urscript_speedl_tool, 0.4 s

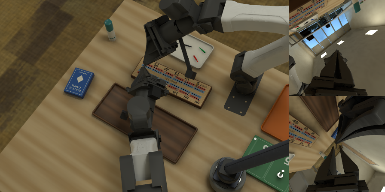R -87 1110 657, -80 59 -7, -45 -67 -59, 16. L -107 1130 641, 16 0 99, -74 -66 12, 1. Camera 2055, -8 89 44, 100 9 0

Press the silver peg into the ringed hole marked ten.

speedl(in_tool([0.000, -0.002, 0.000, 0.00, 0.00, 0.00]), a=5) # right
rq_move(255) # right
speedl(in_tool([0.000, 0.000, 0.000, 0.00, 0.00, -0.02]), a=5) # left
rq_move(255) # left
